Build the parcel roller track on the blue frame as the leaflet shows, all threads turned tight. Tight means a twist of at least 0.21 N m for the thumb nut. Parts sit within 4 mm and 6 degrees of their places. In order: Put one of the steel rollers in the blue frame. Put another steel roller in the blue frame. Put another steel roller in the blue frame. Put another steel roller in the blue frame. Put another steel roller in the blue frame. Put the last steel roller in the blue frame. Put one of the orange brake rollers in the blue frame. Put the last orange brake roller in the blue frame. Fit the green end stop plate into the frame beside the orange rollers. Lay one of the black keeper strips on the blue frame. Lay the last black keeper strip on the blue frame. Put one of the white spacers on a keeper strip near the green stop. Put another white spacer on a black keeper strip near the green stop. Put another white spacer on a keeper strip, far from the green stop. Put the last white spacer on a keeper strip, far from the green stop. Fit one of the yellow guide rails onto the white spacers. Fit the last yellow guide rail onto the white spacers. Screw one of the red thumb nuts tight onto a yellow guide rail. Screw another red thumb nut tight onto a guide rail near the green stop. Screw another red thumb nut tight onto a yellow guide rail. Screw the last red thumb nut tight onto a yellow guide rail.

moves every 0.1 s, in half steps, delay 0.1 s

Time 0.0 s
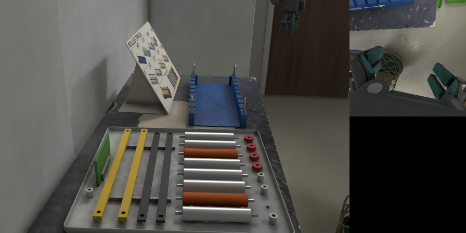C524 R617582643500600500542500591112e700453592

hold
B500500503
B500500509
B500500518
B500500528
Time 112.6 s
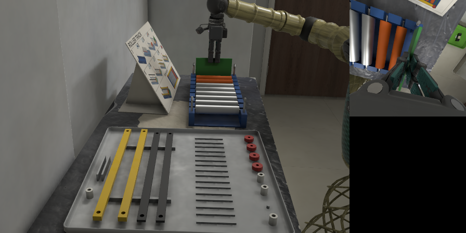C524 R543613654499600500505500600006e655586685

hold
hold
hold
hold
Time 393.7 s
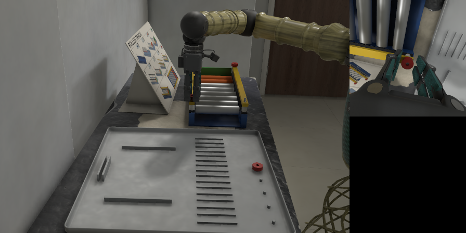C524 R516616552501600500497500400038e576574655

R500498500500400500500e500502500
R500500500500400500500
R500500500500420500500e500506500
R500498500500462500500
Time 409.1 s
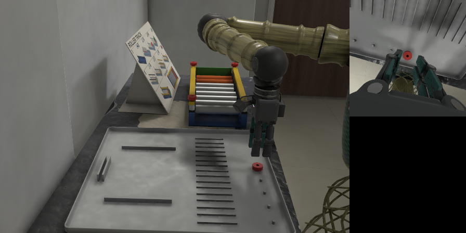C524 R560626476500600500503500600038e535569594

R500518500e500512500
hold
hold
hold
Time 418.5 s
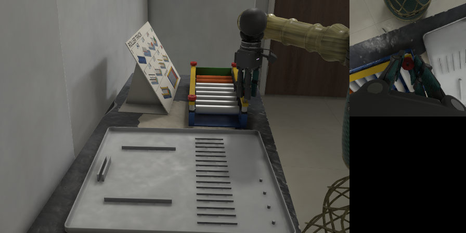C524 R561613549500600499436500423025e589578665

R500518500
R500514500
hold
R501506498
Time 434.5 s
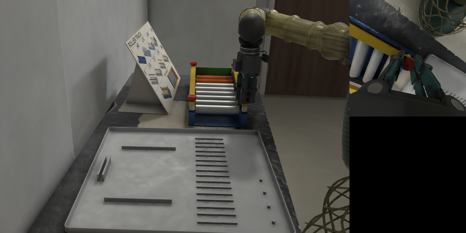C524 R561617550500600500510500401026e591572666

R501500498500600500500e500496500
R501500498500602500500
R501500498500600500500e502494501
R501500498500602500500
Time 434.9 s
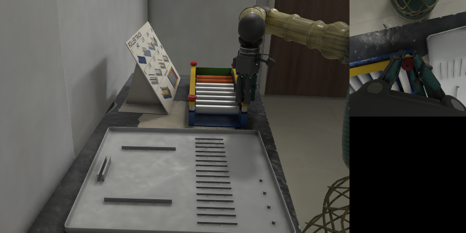C524 R561617550501600500438500421026e591571666

R501500498500602500500e502496501
R501500498500600500500
R501500498500602500500e502496501
R501500498500602500500
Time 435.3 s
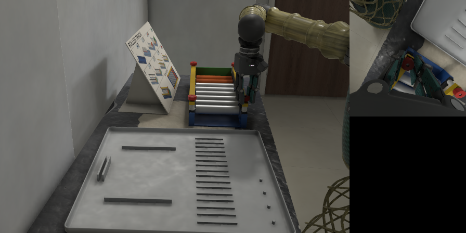C524 R561617550501600500401501487026e591569666

R501500498500602500500e502496501
R501500498502600501500
R501498498500600500500e502496501
R501498498500602500500
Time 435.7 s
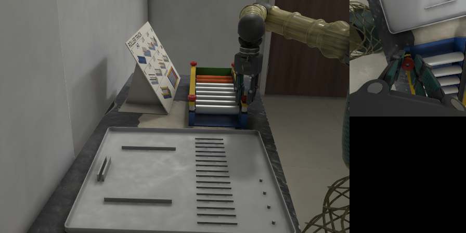C524 R561617550501600500419501559026e592568666

R501498498500602500500
R501498498500602500500e501492498
R501498498500600500500
R501498498500602500500e500494497
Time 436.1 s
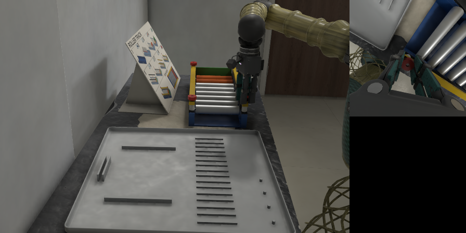C524 R561617550501600499484501599026e592566666

R501498498500600500500
R501498498500600500500e500496497
R501498498500602500500
R501498498500602500500e500494497
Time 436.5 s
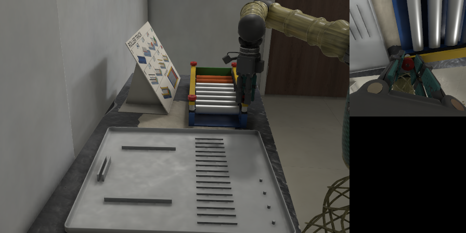C524 R561617550501600499556500583026e592565666

R501498498500602500500
R501498498500596500500e500494497
R501498498500562500500
R501498498500524500500
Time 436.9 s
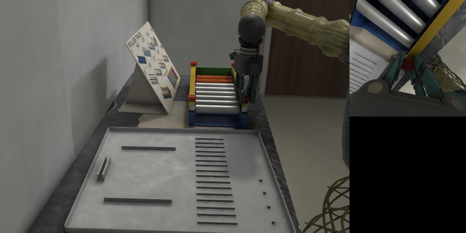C524 R561617550500600499598500521026e593563666

hold
hold
R501498498500498500512
hold
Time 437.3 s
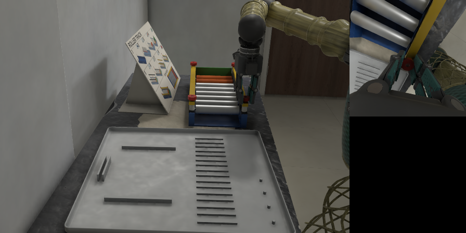C524 R561617550500600499599500510026e593563666

hold
hold
R500500500500496500500
R500500500500462500500
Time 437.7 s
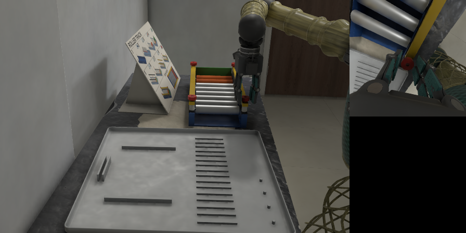C524 R561617550500600499599500511038e593563666

R500500500500422500500e498510499
R498498499500402500500
R500500500500398500500e498508499
R501500498500398500500
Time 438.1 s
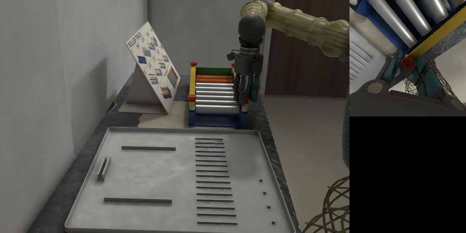C524 R561617550500600499583500556038e593564666

R501500498500398500500e497510498
R498498499500398500500
R500500500500400500500e498508499
R501500498500400500500
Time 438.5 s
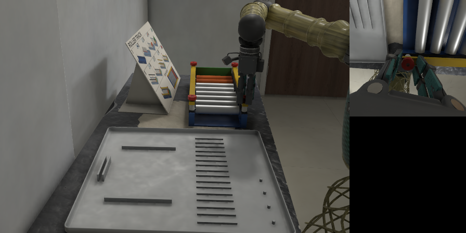C524 R561617550501600499520501598038e592566666

R501500498500400500500e497508498
R500500500500400500500
R500500500500398500500e497512498
R500500500500400500500
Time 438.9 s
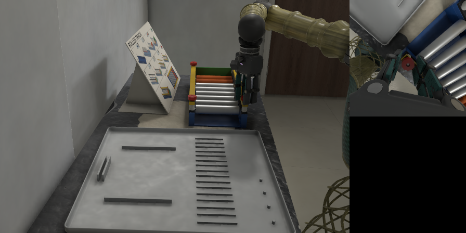C524 R561617550501600499446501584038e592567666

R500500500500400500500
R501498498500398500500e497506498
R501498498500398500500
R498500499500400500500e495510496
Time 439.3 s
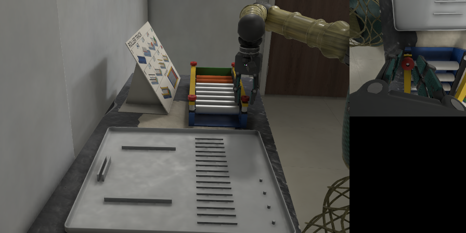C524 R561617550501600499403501523038e592569666

R498500499500400500500
R501500498500400500500e499508502
R501500498500400500500
R500500500500398500500e499512502
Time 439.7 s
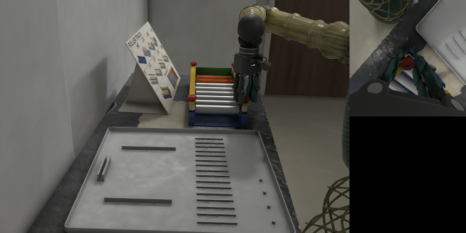C524 R561617550501600500414501449038e591570666

R500500500500398500500
R501500498500400500500
R501500498500400500500e498506499
R498498499500398500500
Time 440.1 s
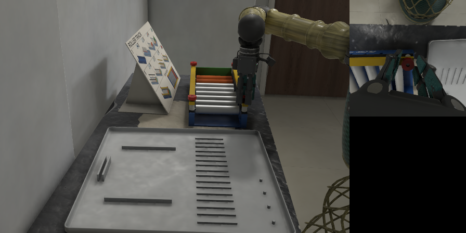C524 R561617550501600500473500404038e591571666

R500500500500398500500e498510499
R501500498500400500500
R501500498498400499500e500512500
R498498499498400499500
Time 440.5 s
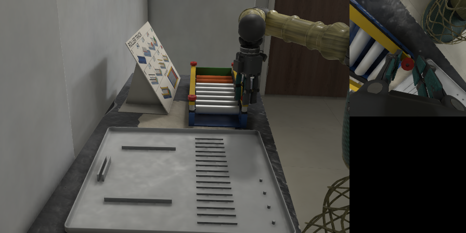C524 R561617550500600500548500412038e590573666

R500500500500422500500
R500500500502462501500
hold
hold
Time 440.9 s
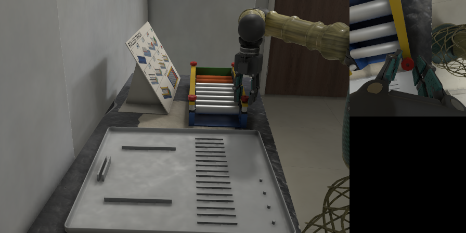C524 R561617550500600500587500450038e590574666

R501500498500502500462
hold
hold
hold
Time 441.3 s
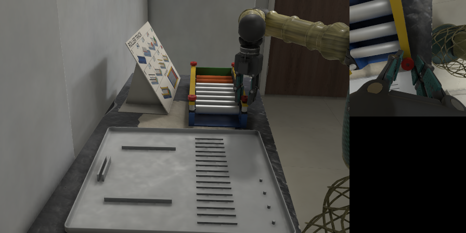C524 R561617550500600500587500450027e590574666

R500500500500506500500
R500500500500542500500e500504500
R500500500500582500500
R500500500500598500500e502496501
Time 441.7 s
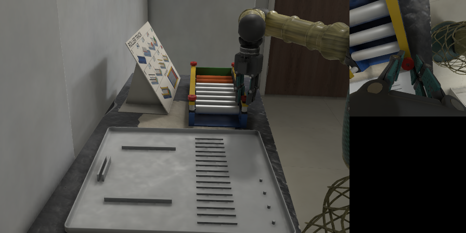C524 R561617550500600500579500439026e590574666

R501500498500600500500
R501498498500602500500e502492501
R501498498500602500500
R501498498500600500500e504496505
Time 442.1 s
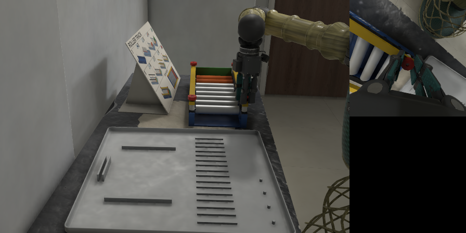C524 R561617550501600500515500401026e591573666

R501498498500602500500
R501498498500602500500e502494501
R501498498500600500500
R501498498500602500500e502498501
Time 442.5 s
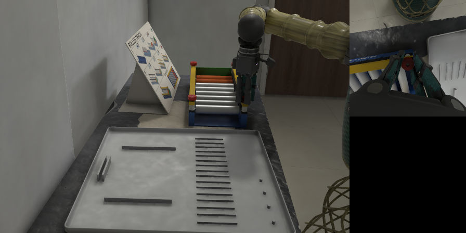C524 R561617550501600500443500418026e591571666

R501498498502600501500
R501498498502600501500
R501498498500602500500e503494502
R501498498500602500500
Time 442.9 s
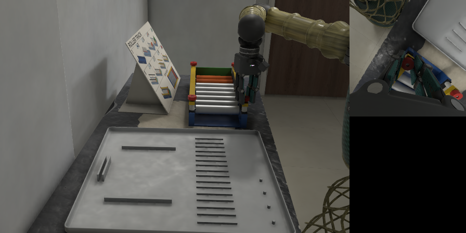C524 R561617550501600500402501481026e591569666

R501498498500600500500e502494501
R501498498500602500500
R501498498500602500500e502498501
R501498498500600500500
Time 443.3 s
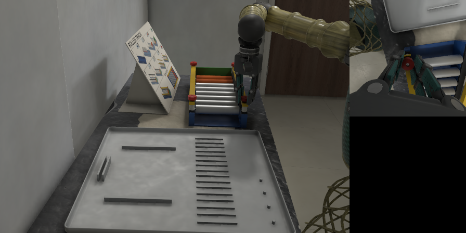C524 R561617550501600499416501555026e592568666

R501498498502600501500
R501498498502602501500e498496499
R500498497500602500500
R500498497500600500500
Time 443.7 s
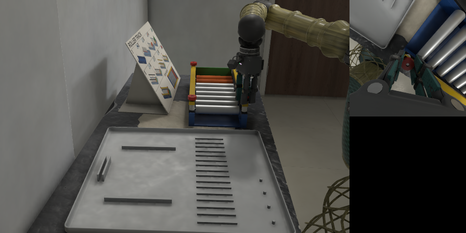C524 R561617550501600499478501598026e592567666

R501498498500600500500e501492498
R501498498500602500500
R500498500500602500500e501494498
R500498500500602500500
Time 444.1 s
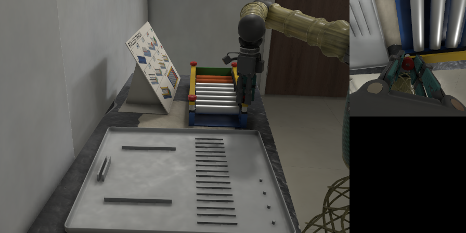C524 R561617550501600499552500586026e593565666

R500498500501602498500e498494496
R500498500501602498500
R500498500500574500500
R500498500500532500500
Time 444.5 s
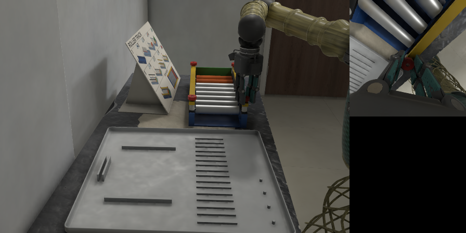C524 R561617550501600499597500525026e593563666

R501498498500508500500
hold
R501498498500500500512
hold
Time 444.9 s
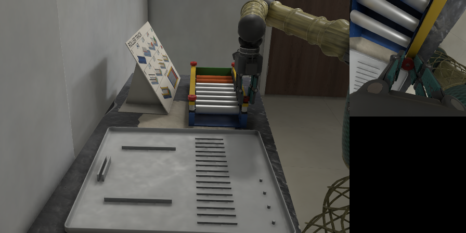C524 R561617550501600499599499511026e593563666

R500498500
hold
hold
R501500498500472500500e497508498
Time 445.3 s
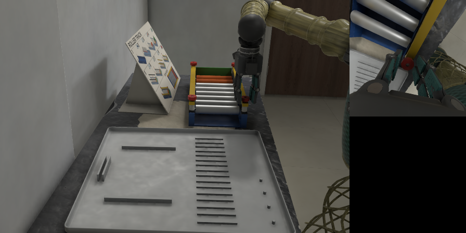C524 R561617550501600499599499511038e593563666

R500500497500432500500
R498498499500406500500e497510500
R500498500502400501500
R503500500500400500500e498508499
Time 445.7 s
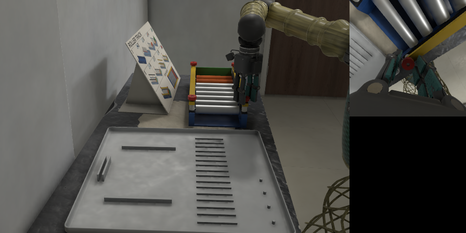C524 R561617550501600499580500560038e593564666

R501500498500398500500
R498500499500398500500e497512500
R498500499500398500500
R500500500500400500500e498508499
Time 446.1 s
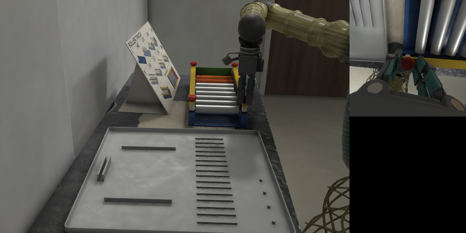C524 R561617550501600499516501599038e592566666

R501498498500400500500
R501500498500400500500e497508498
R500500500500398500500
R500500500500398500500e498508499
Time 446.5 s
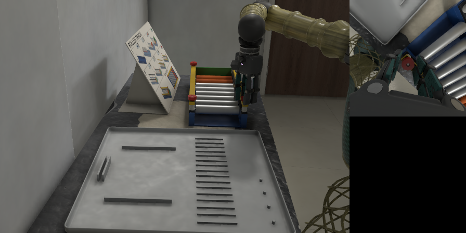C524 R561617550501600499443501582038e592567666

R500498500500400500500
R501500498500400500500e497510498
R501500498500400500500
R500500500500398500500e498506499
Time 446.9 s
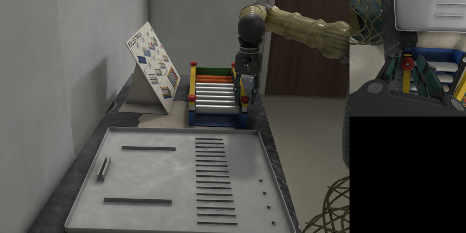C524 R561617550501600499402501520038e592569666

R500500500500398500500
R501500498500398500500e497508498
R500498497500400500500
R498500499500400500500e497512500
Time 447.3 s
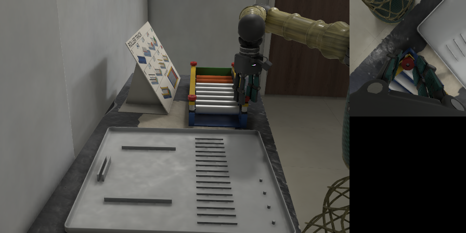C524 R561617550501600500416501446038e591570666

R500500500500400500500
R500500500500398500500e498508499
R501500498500398500500
R501500498500398500500e500508503
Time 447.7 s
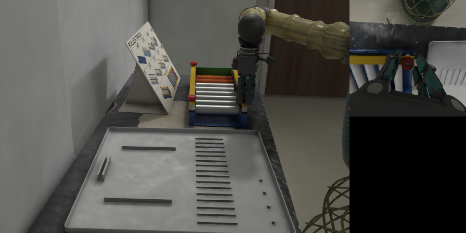C524 R561617550501600500477500403038e591572666

R500498500500400500500
R500500500500400500500e498512499
R500500497500398500500
R501500498500398500500
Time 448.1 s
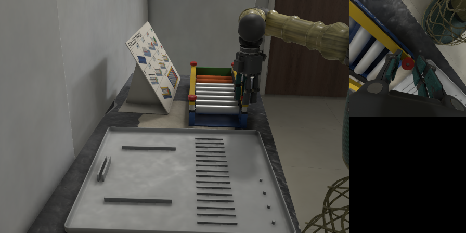C524 R561617550500600500551500414038e591573666

R500498500500412500500e500506500
R500500500500450500500
hold
R501500498500498500500
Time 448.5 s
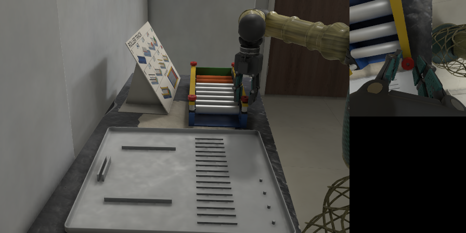C524 R561617550500600500587500450038e590575666

R501498498
hold
R500500500501500498462
hold
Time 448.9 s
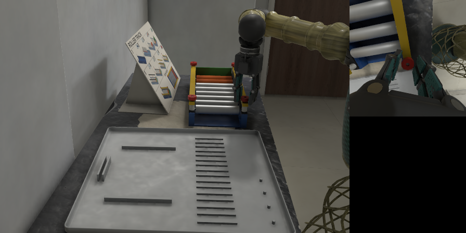C524 R561617550500600500587500451038e590575666

hold
hold
R501498498500514500500
R501498498499552502500
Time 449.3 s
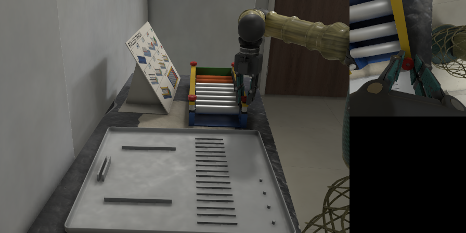C524 R561617550501600500586499449025e590575666

R501498498499586502500e503496500
R501498498500600500500
R501498498500602500500e502494501
R501498498500602500500
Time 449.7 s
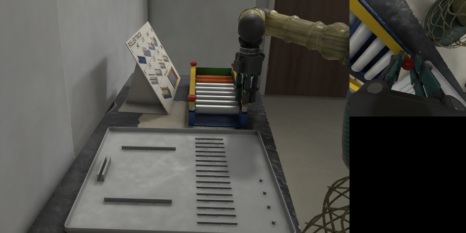C524 R561617550501600500539499408025e591573666

R501498498500600500500e502494501
R501498498500600500500
R501498498500602500500e502494501
R501498498500602500500
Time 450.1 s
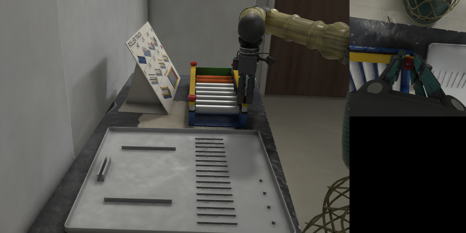C524 R561617550501600499464500407025e591572666

R501498498500602500500e502496501
R501498498500602500500
R501498498500600500500e502496501
R501498498502602501500
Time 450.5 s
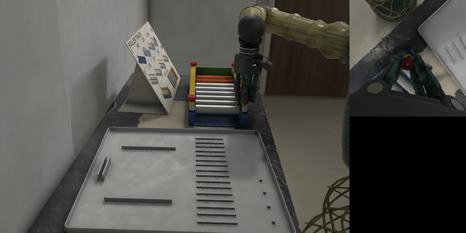C524 R561617550501600499409500458025e591570666

R501498498502602501500e498492499
R501498498500602500500
R501498498500602500500e500498500
R501498498500602500500
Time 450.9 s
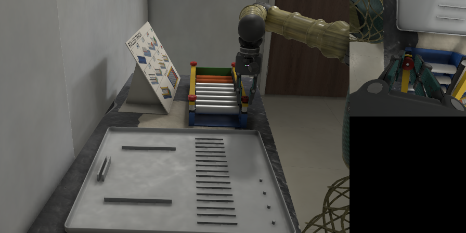C524 R561617550501600500406501533025e592569666

R501498498500600500500
R501498498500602500500e503490502
R501498498500602500500e502496501
R501498498500602500500
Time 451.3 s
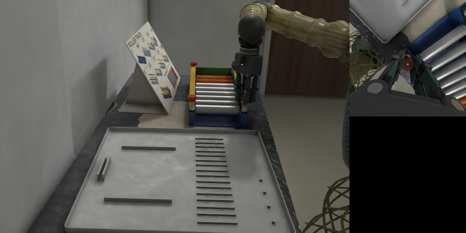C524 R561617550501600500456501590025e592567666

R501498498500602500500e502496501
R501498498500600500500
R501498498500602500500e500494497
R501498498500604500500
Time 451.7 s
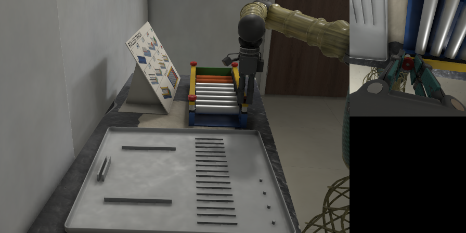C524 R561617550501600499530500596025e592566666

R501498498500604500500e502496501
R501498498500600500500
R501498498500568500500
R501498498500530500500
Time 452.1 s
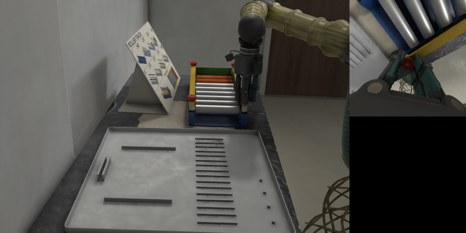C524 R561617550500600500584500554027e592564666

hold
hold
R501498498500506500518
hold
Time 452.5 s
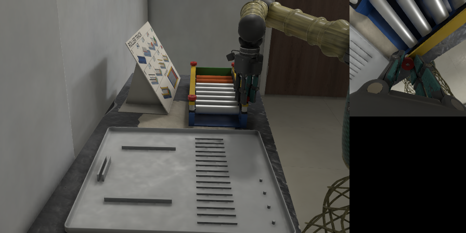C524 R561617550500600500587500549026e593564666

hold
R500498500
R500496500
R500492500
